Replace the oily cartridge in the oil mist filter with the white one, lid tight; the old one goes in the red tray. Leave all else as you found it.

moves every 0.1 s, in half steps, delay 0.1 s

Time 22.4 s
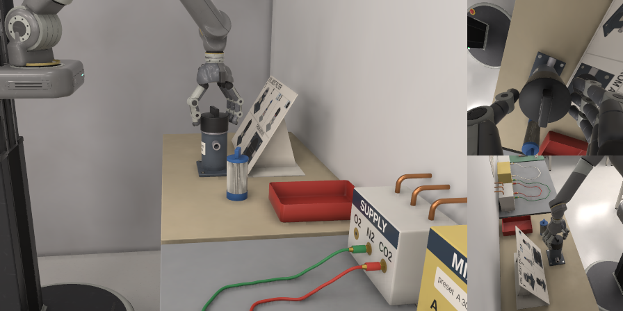C518 R490581611500600500594500534098t500438676i530559678m500559678r470559678e427442581

R500500500500604500500e496492528
R500500500500604498500
R500500500500604498500
R498500500500604500500
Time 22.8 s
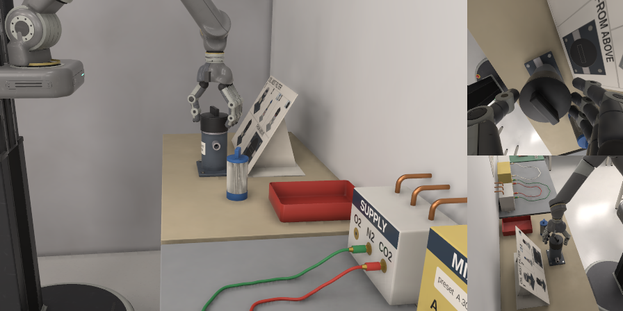C518 R490581611500600500584500447098t500438676i530559678m500559678r470559678e426440590

R500500500500604500500
R500500500500606500500
R500500500500606500500e496498530
R500500500500604500500
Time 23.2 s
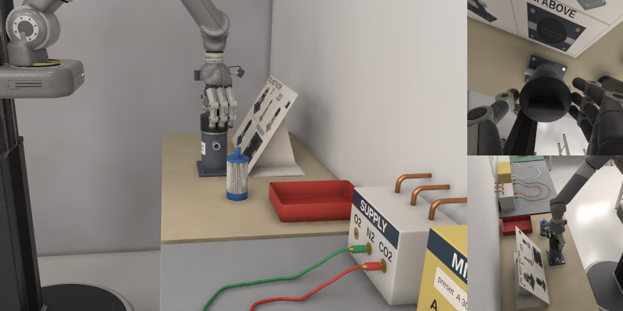C518 R490581611500600500519500402098t500438676i530559678m500559678r470559678e425439598

R500500500500604500500
R500498500500604500500
R500498500498604500500
R500500500498604500500
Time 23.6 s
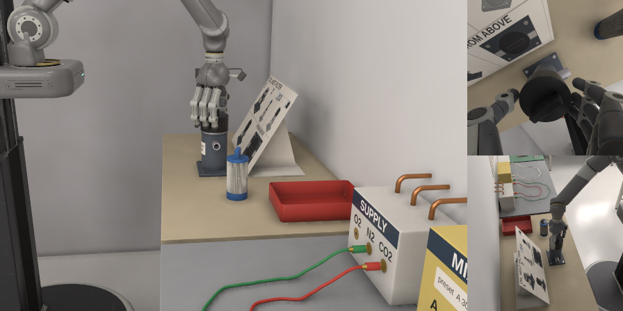C518 R490581611500600501450501413098t500438676i530559678m500559678r470559678e424439604

R500500500500596500500t500507500i500495500m500496500r500495500e496502532
R500500500500566500500t500514500i500488500m500489500r500488500
R498500500500532500500t500512500i500488500m500489500r500488500
R500502500498512500500t500496500i500490500m500489500r500495500
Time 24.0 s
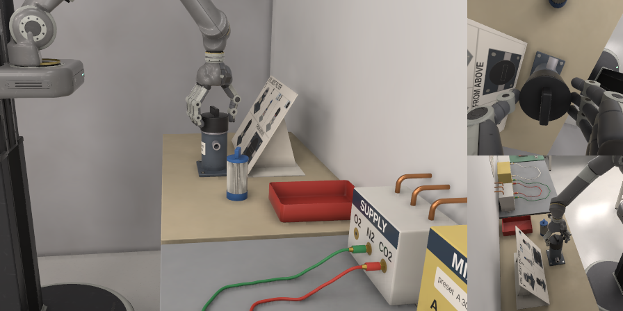C518 R490581611500600500406500465088t500444676i530554678m500555678r470554678e423440611

Rt500508500i500498500m500495500r500498500
Rt500521497i500494499m500489499r500493499
R500500500t500532495i500490499m500486499r500488499
R498500498500494500500t500529495m500484498
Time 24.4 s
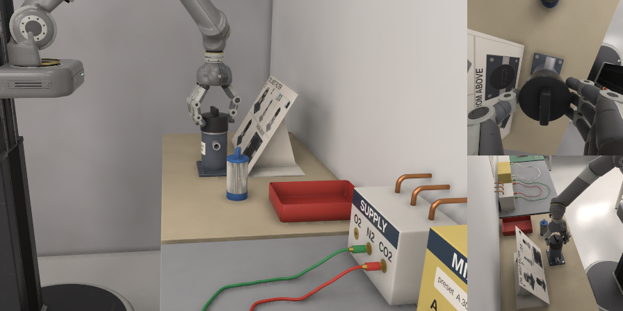C518 R490581611500600500405500470085t500445676i530546678m500554678r470547678e423440612

R496500498500470500500t500533493i500484497m500476497r500487498
R496500498500444500500
R498500498502420500500
R498500498502402500500i500485498e504496456
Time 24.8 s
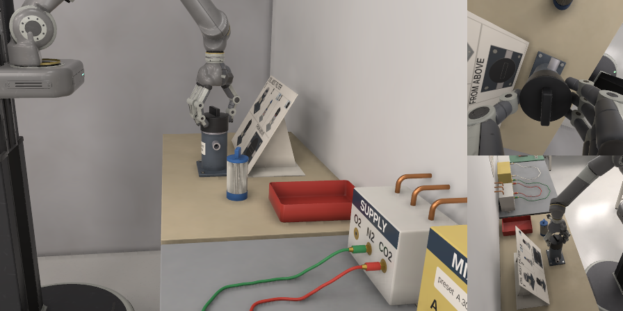C518 R490581611500600500418500443083t500447676i530545678m500554678r470543677e423440608

R498498498500396500500
R498498498500396500500
R500500498500396500500
R500500498502396500500
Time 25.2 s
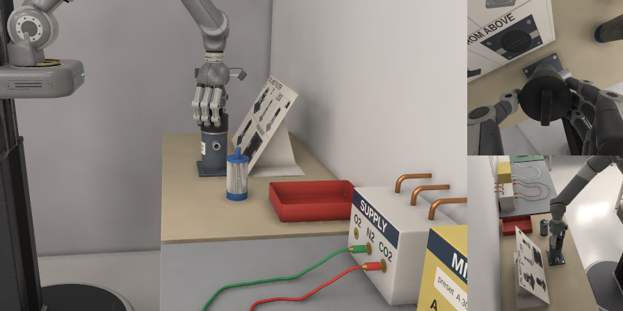C518 R490581611500600500473500404083t500447676i530545678m500554678r470543677e424439602

R500500498502396500500e506502456
R500500498500396500500
R502500500500398500500
R502500500502398500500
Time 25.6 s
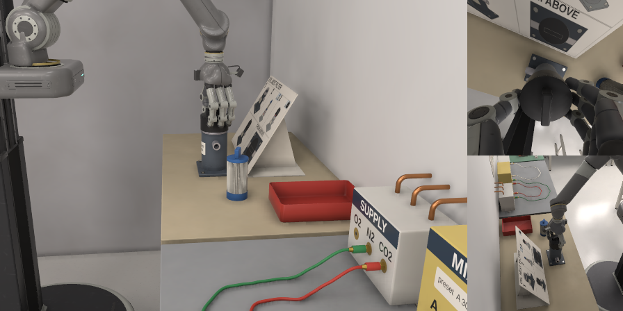C518 R490581611500600499559499419083t500447676i530545678m500554678r470543677e425440593

R502500500502398500500
R502500502500398500500e506508460
R502500502500396500500
R502500502500396502500
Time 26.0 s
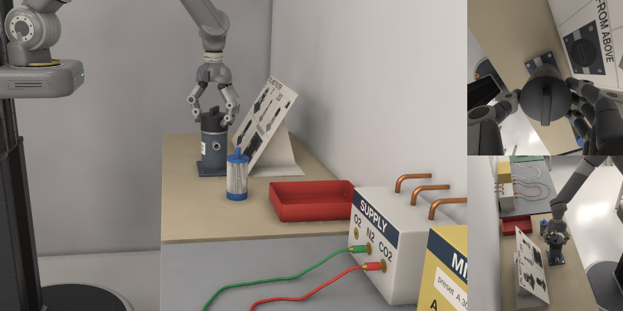C518 R490581611501600500599499486083t500447676i530545678m500554678r470543677e426441584

R502500502500398502500
R500500504500398500500
R500500504500398500500
R500500504500396502500
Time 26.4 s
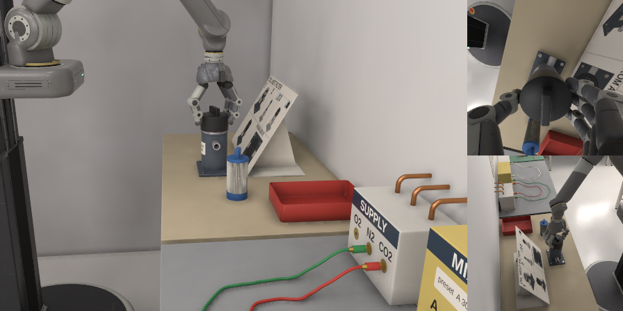C518 R490581611501600500579499561083t500447676i530545678m500554678r470543677e427443577

R500500504500396502500
R498500504500398500500e506516464
R498500504500398500500
R498500504500396502500
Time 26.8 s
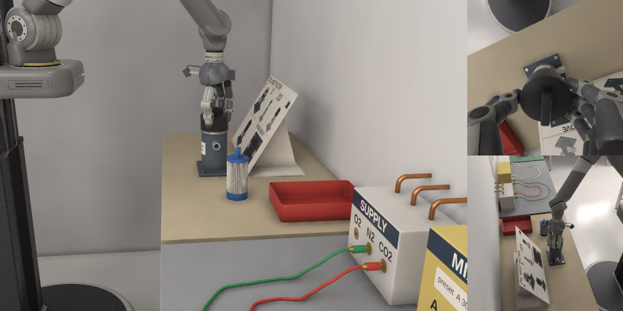C518 R491581611501600500521500598083t500447676i530545678m500554678r470543677e428445571

R496500504498396502500
R496500504498398500500
R496500504500398500500
R496500502500398500500e504518470
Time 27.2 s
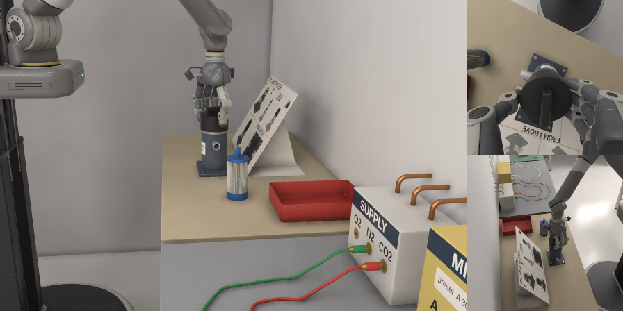C518 R491581611500600500437500577083t500447676i530545678m500554678r470543677e430450563

R496500502500400500500
R496500502498402500500
R496500500498402500500
R494500500500406500500t500526496i500488499m500481499r500490499e504528462
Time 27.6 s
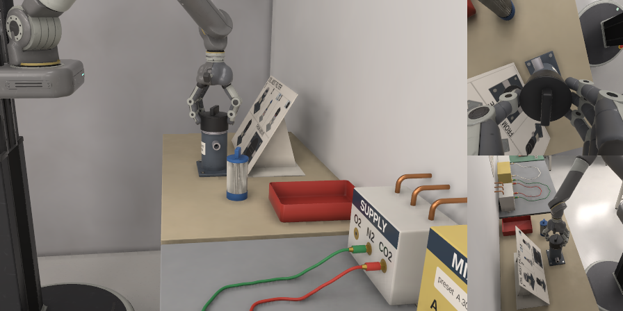C518 R491581611500600500401500511083t500447676i530545678m500554678r470543677e431453559

R496500500500432500500t500510500i500495500m500493500r500496500
R498500498500464500500t500499500i500501500m500501500r500501500e500514480
R498500500500484500500t500498500i500502500m500502500r500502500
Rt500497500i500503500m500503500r500503500
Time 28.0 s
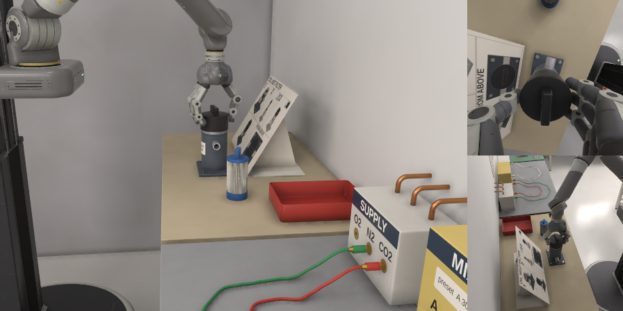C518 R490580611500600500405500468086t500446676i530546678m500555678r470543678e431457554

Rt500497500i500504500m500504500r500504500
Rt500492500i500513500m500508500r500516500
Rt500492500i500511500m500504500r500514500
Rt500497500m500500499r500509500
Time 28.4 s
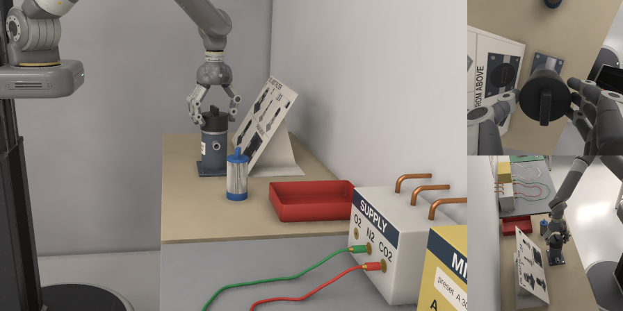C518 R490581611500600500406500466095t500441676i530551678m500559678r470550678e431457553

Rm500497500
R500500500500510500500m500498500
R500500500500524500500t500503500i500499500r500499500
R500500500500526500500t500511500i500491500m500491500r500490500
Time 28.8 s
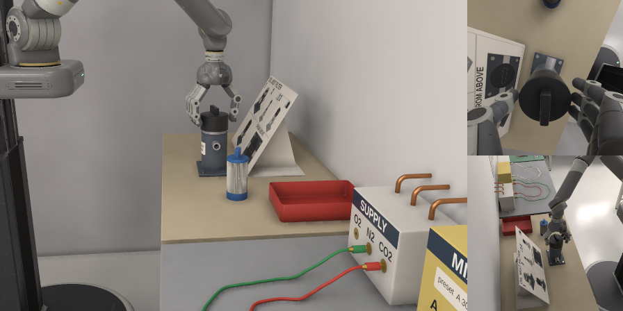C518 R490581611500600500405500470098t500438676i530559678m500559678r470559678e431457553

R500500500500518500500t500512500i500488500m500488500r500487500
R500500500500510500500i500488500m500488500r500488500
Rt500495500i500495500m500501500r500495500
Rt500499500i500501500m500499500r500500501
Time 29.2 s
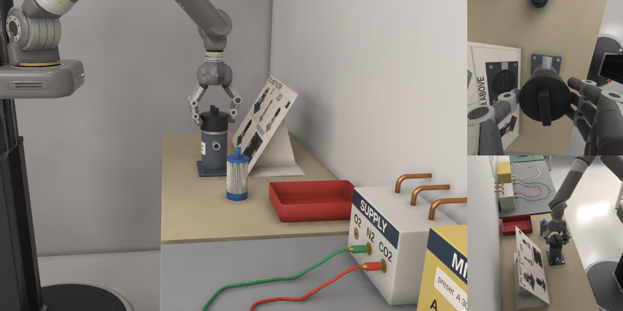C518 R490581611500600500401500484084t500445676i530547678m500552678r470546678e431457554

Rt500513499i500496500m500493500r500495500
Rt500526497i500489499m500486499r500489499
R500498500500490500500t500533494i500484497m500482498r500485497
R498496500500472500500i500486498m500481498r500488498
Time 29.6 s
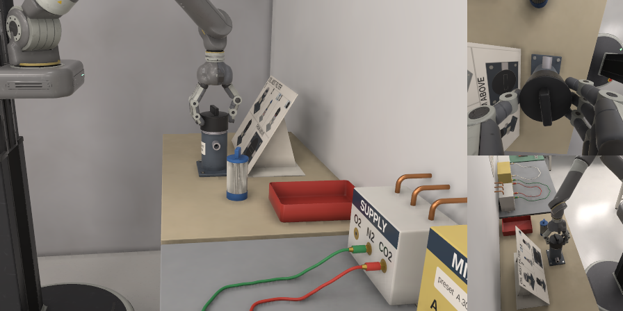C518 R490581611500600500402500481082t500448676i530545678m500553678r470542678e431457554

R498494500500468500500t500532493i500483497m500477497r500485497
R498494500500476500500
R500494500500488500500
R500496500500496500500
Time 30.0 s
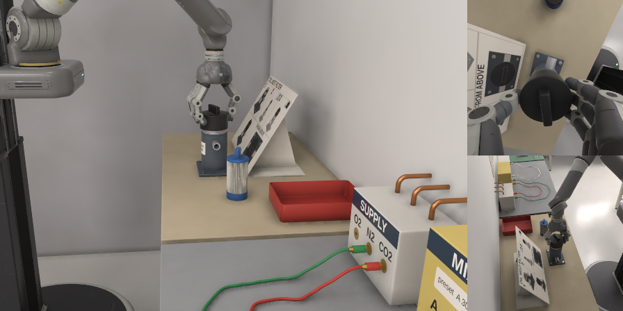C518 R490580611500600500407500463081t500448676i530544678m500552678r470542678e431457553

hold
hold
R500496500
R500486500
R500470500
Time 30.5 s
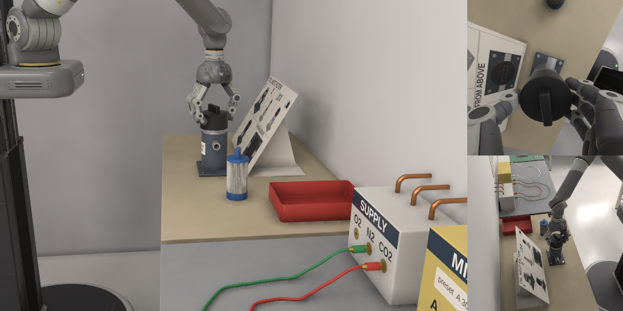C518 R490579611500600500407500463081t500448676i530544678m500552678r470542678e431457553

R496446506500508500500
R492432514500522500500e472466506
R482454528500546500500
R474488542500568500500
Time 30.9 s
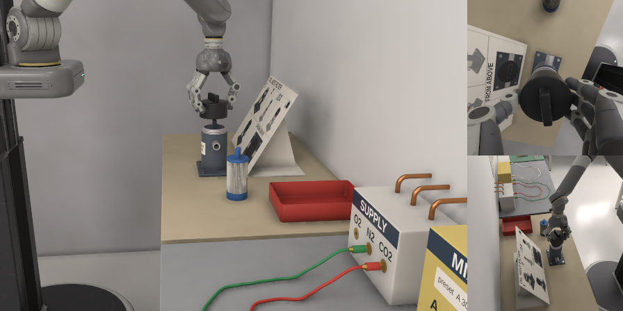C518 R489567613500600500403501475081t500448676i530544678m500552678r470542678e425449555

R470512550500580500500e498464566
R468522554500582502500e494452596
R470526552500582500500e496462594
R472532550500580500500e502482570
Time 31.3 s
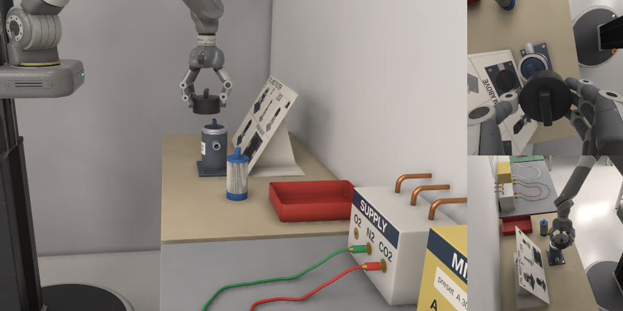C518 R482571624500600500406500535081t500448676i530544678m500552678r470542678e425441573

R472540546500580500500e512498554
R470546544500578500500
R470554546500574500500
R472560546500574500500
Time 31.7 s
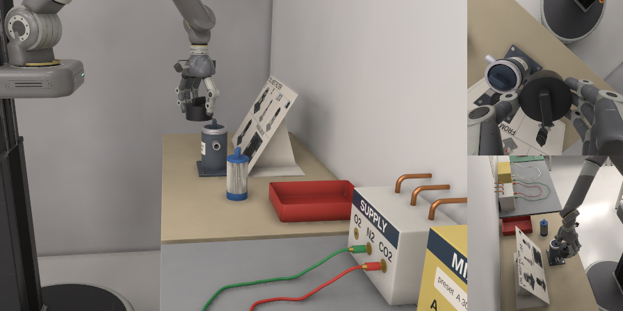C518 R476580635500600500444500583081t500448676i530544678m500552678r470542678e428442585

R474568544500572498500
R474574544500570498500
R474578542502566500500
R480582532502552500500
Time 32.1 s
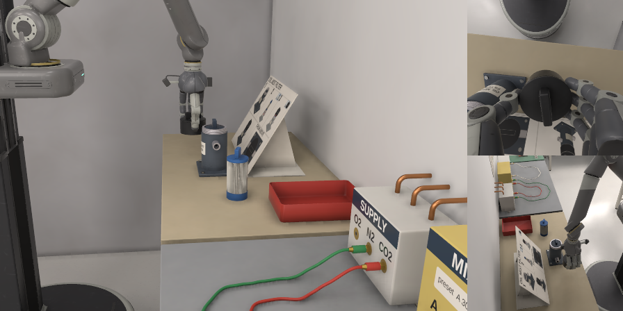C518 R471594644500600499489501599081t500448676i530544678m500552678r470542678e433447597

R486582518500534498500
R492564508500516498500
R498542504
R500526500
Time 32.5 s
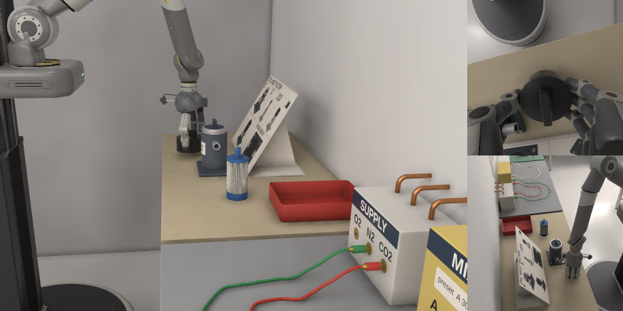C518 R467612649500600500518500598081t500448676i530544678m500552678r470542678e440457610

R500518498
hold
R500502500
hold
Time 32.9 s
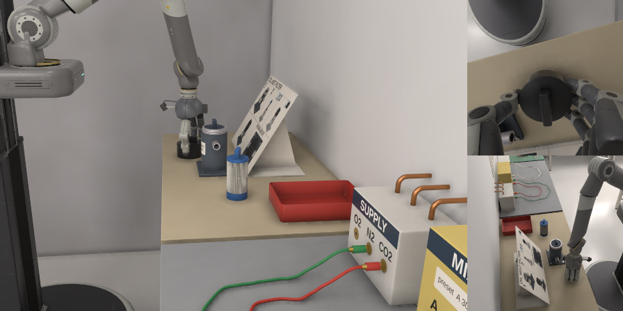C518 R467616649500600500517500598081t500448676i530544678m500552678r470542678e441459611

hold
Rt500528497i500487499m500478498r500488499
Rt500514500i500501502m500488501r500499501
Rt500494506i500532503m500506504r500533503
Rt500472504i500555495m500525503r500557496
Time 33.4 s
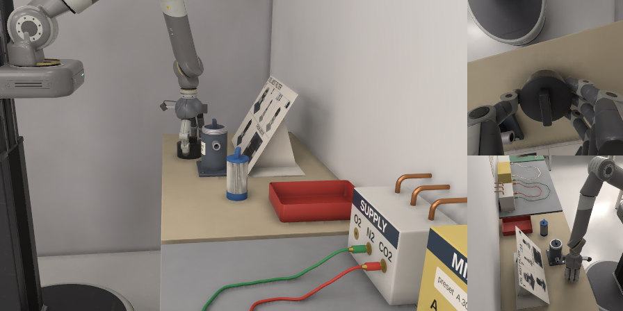C518 R467616648500600500517500599082t500448676i530547679m500553679r470544679e441459611

Rt500464500i500568480m500531500r500571481
Rt500467495i500543482r500545481
Rt500483496m500516496r500519489
Rt500492497i500512490r500512490
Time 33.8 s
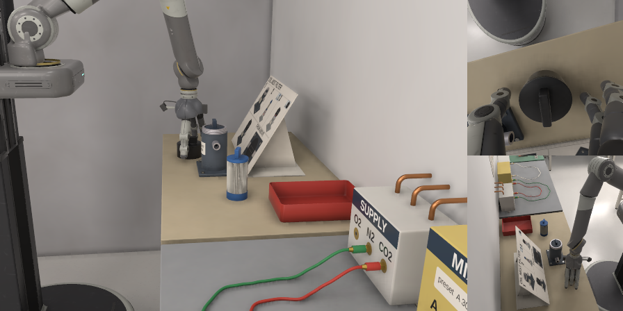C518 R467616649500600500517500599147t500414678i530614665m500584680r470614665e441459611

Rt500495498
R500496500t500502499m500496500r500507494
R500486500t500510499i500503498m500488500
R500470498500502500500t500511500
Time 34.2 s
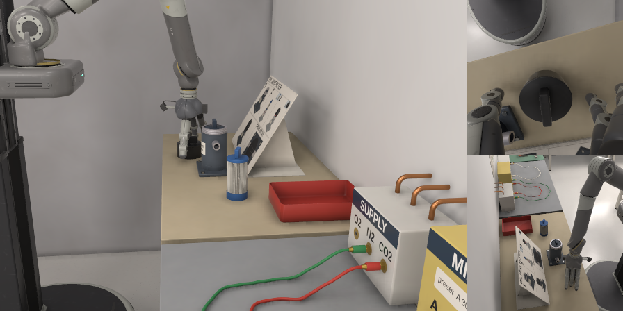C518 R467616649500600500517500599152t500410676i530623657m500588678r470623658e441459611

R500446498500504500500t500510499m500490499
R502428496502510498500t500508499m500490499
R506430484506530494500t500507500m500489500
R510442476508550490500t500506500m500488500
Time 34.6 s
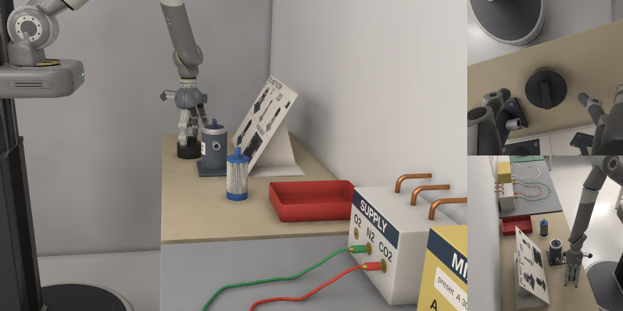C518 R468605648502600500521499598127t500423676i530625657m500573678r470625657e435451607

R514458470510560488500t500507500m500488500
R516470472512562486500t500507500m500488500
R516476470514562486500t500508500m500488500
R514480470516562488500t500508500m500488500
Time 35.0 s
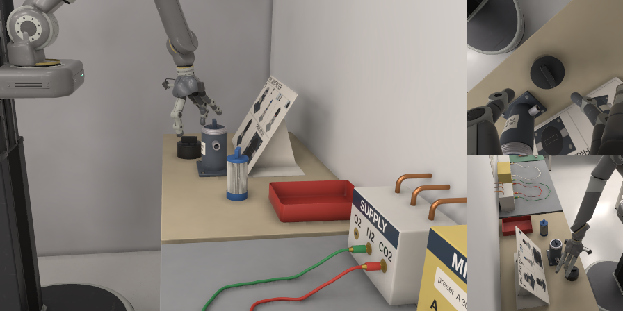C518 R471594642512599506560488579105t500430676i530625657m500558678r470625657e425440606

R514482470516562488500t500509500m500488500
R514482470518560488500t500510500m500488500
R514480470520560488500t500510500m500488500
R514480468520560488500t500510500m500490500
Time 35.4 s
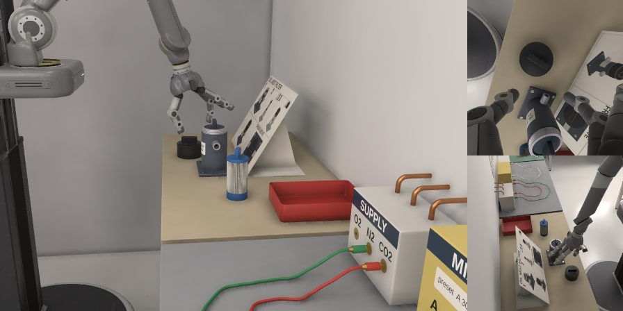C518 R474590636525596510587473540081t500440676i530625657m500544678r470625657e417435609

R514482470522560488500t500509500m500495500
R516482472524560488500t500511500m500496500
R516482470526558488500t500512500m500498500
R514480468528556488500t500512500
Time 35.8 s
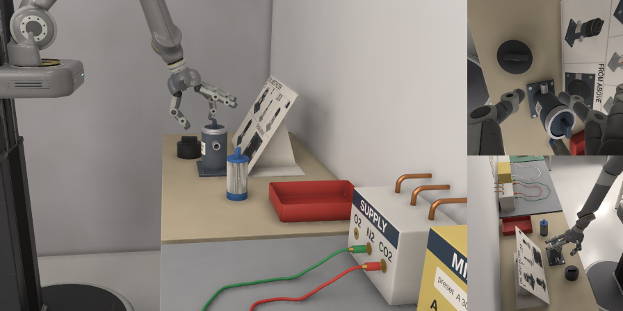C518 R478586629538592512592463491061t500451676i530625657m500535678r470625657e412432611

R514480470528556488500t500503499m500495499r500499501
R514482470530556488500t500511497i500497503m500480494r500495504
R514484470532554488500t500503499i500499500m500497499r500499500e500498482
R516482470534554488500t500512498i500498502m500490497r500497503e500498480
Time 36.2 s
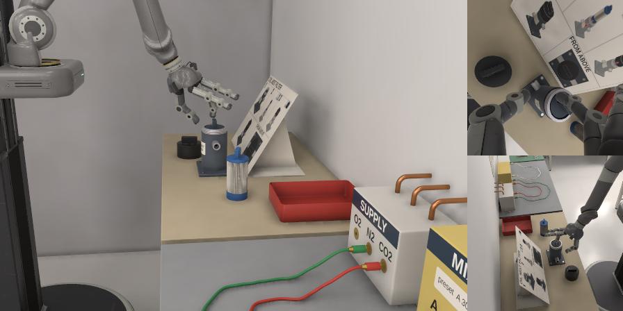C518 R482581623551585512574463444043t500461676i530624657m500527676r470623658e411431607

R516480472536554486500t500501501i500502498m500512503r500503497
R514482470536552486500
R516482470538550486500
R514484472538548486500i500503497m500504501r500503497
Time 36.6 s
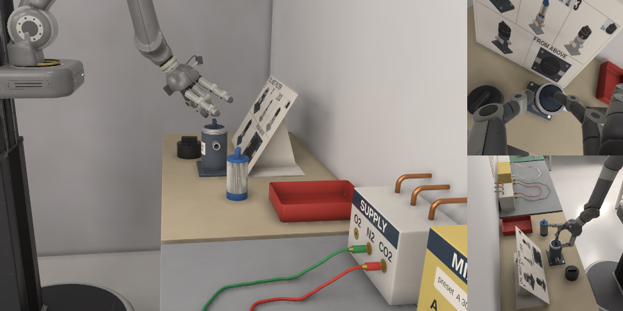C518 R486576615565576510536481409042t500466675i530622659m500531677r470621661e412430600

R510488478530536490500r500503497
R508490486520522492500r500503497
R504496494510512496500
R500500498r500506495
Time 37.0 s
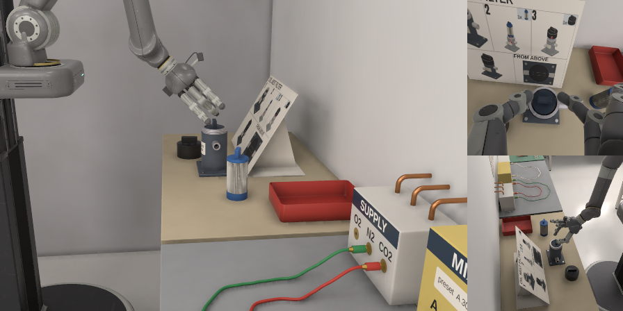C518 R488574611572569508512499401045t500465676i530622659m500534678r470618662e413431597

Rt500499500
Rr500505496
R500502500r500503497
R500510500
